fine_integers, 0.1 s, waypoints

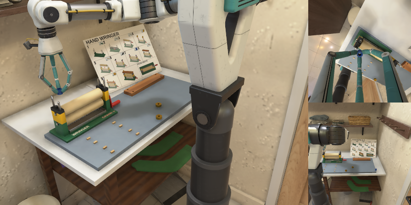R 588 109 225, 0 0 -100, 4 -100 0, 14, tips 0 -13 199, 12 7 199, -11 6 199. Base. Camera -306 624 706, 56 -67 -49, -77 -63 -3
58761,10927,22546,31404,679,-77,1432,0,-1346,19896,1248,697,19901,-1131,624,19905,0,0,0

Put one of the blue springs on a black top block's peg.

60121,12328,22934,31443,268,38,34,0,-360,19583,-62,-26,19391,211,-141,19412,12,-17,3
